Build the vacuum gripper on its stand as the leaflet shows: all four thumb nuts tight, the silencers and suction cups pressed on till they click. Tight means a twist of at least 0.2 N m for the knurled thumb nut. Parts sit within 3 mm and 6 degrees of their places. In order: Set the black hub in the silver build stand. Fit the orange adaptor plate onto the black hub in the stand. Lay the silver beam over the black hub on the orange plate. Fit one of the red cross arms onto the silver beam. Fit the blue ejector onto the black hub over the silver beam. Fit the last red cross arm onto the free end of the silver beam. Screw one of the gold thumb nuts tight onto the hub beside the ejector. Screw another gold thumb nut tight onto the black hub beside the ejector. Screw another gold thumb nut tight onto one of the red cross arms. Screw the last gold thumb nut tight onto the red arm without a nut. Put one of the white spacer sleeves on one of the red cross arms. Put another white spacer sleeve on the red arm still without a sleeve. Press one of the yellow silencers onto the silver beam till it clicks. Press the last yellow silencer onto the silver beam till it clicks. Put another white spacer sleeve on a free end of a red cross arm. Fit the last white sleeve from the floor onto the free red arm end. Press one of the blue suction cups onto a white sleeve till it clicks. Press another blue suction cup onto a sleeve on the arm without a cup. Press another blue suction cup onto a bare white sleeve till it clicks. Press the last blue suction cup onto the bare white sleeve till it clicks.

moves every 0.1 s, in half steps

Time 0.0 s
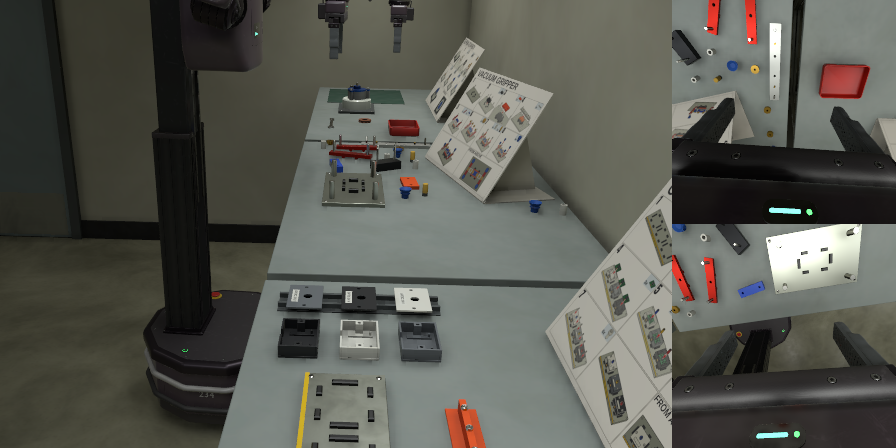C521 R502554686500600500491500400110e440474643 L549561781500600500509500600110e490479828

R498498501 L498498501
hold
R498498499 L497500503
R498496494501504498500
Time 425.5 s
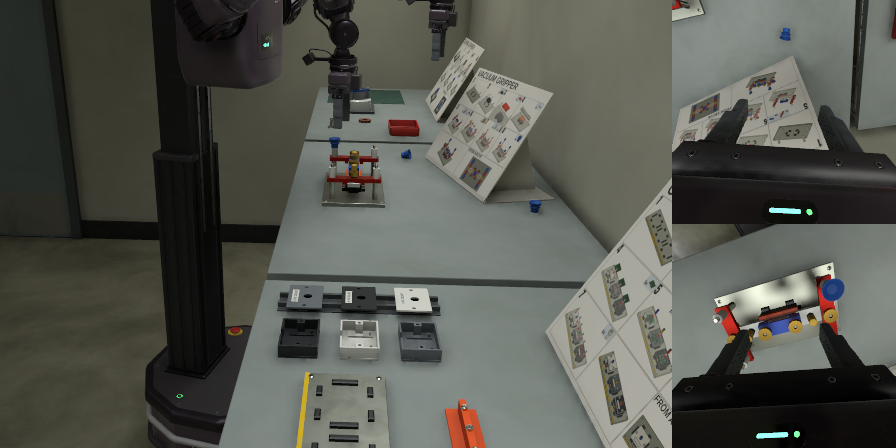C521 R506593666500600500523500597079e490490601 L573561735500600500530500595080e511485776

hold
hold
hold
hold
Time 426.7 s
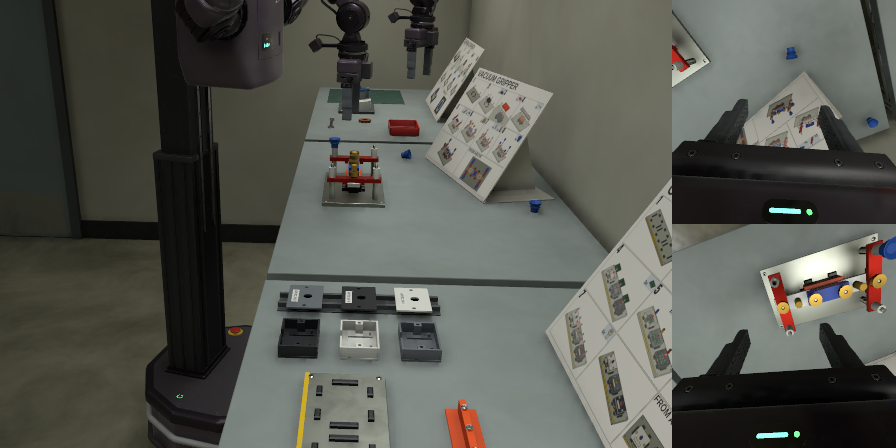C521 R511581637500600501522499597079e472486581 L558574733500600500561500579080e508491784

R513464406e441496458 L430528522499534498500e470524542
R515466405e445500463 L435530526500532500500
R517466404e452502471 L452530520500524500500
R516466402e457502477 L471528510500516500500e495528516
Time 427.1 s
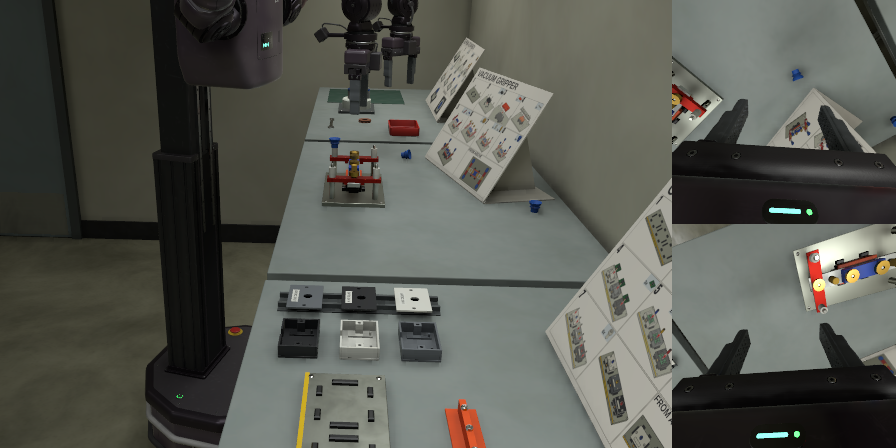C521 R514574616500600501522499597079e458486572 L546581737500600500576500564080e501497794

R516466402e461502481 L487516505e503518505
R514468403e469502487
R512468404e473500491
R512468404e482498496
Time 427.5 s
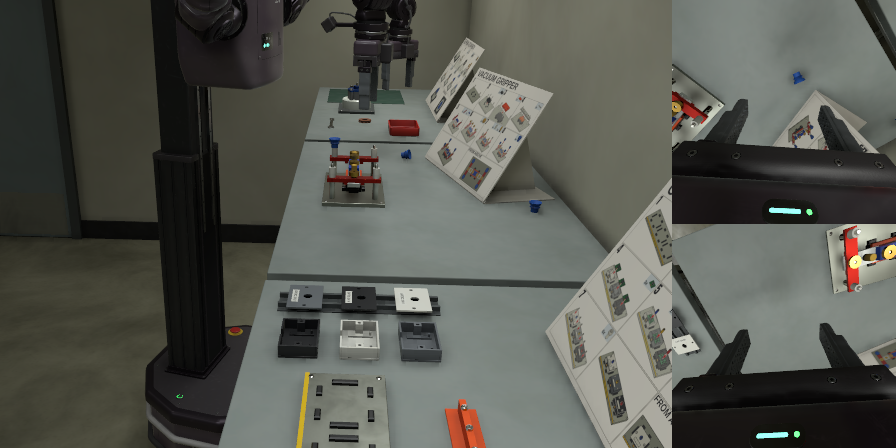C521 R518567595500600501522499597079e449486568 L546583738500600500578500563080e501500795

R512468404e488496499
R512470404
R512478413
R511484425
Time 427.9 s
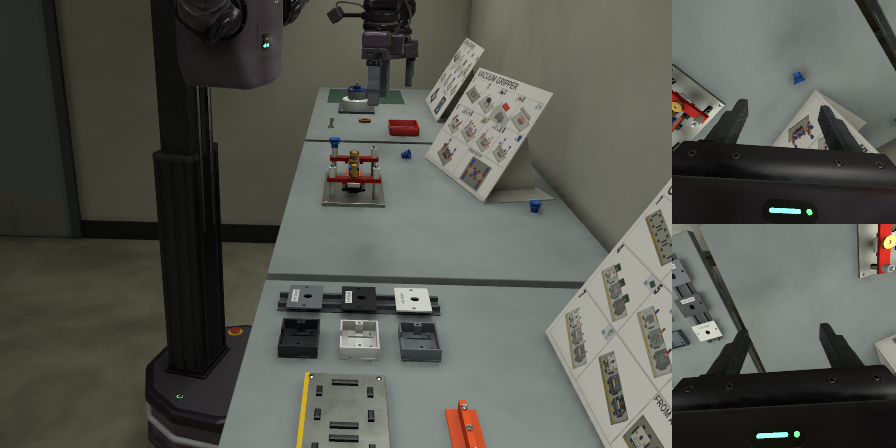C521 R521561575500600501523499597079e447486567 L546582737500600500578500563080e501500795

R506496445
R503504465
R501502484
hold
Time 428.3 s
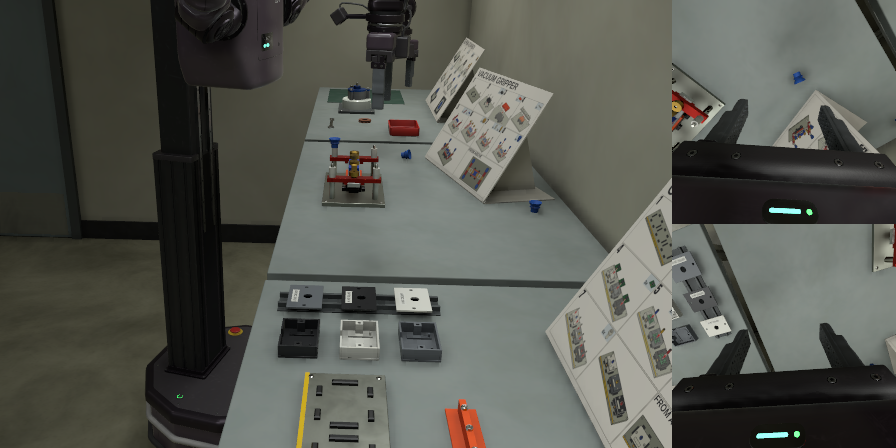C521 R522561568500600501522499597079e448487567 L546582737500600500578500563080e501500795

hold
hold
R498500501
hold
R496500502
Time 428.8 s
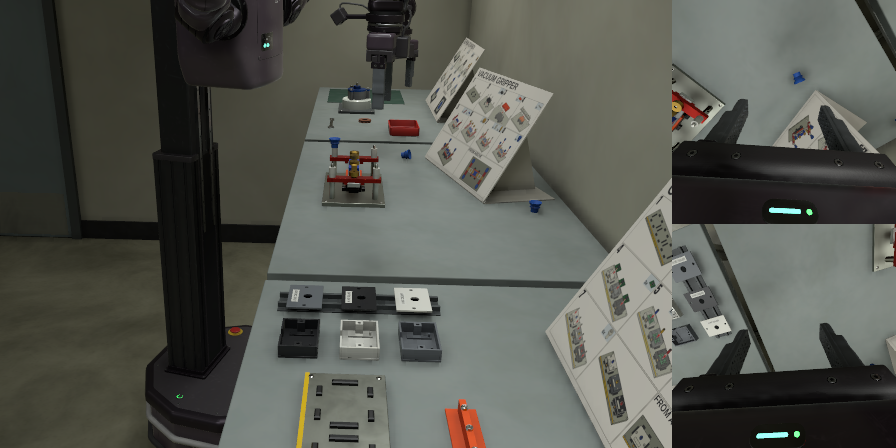C521 R522561568500600500523500597079e448486567 L546582737500600500578500563080e501500795

R497500504
hold
hold
hold
B500499496
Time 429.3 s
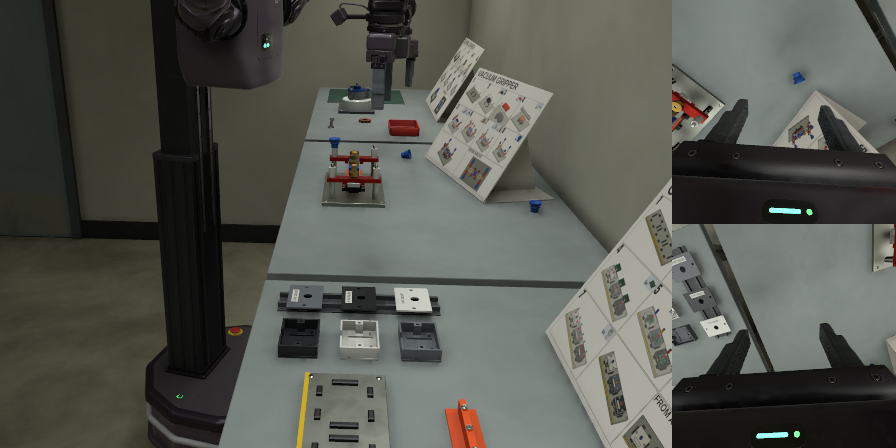C521 R522562568500600500523500597079e448487567 L546582737500600500578500563080e501500795

B498496486
B496491473
B494487459
B492484447
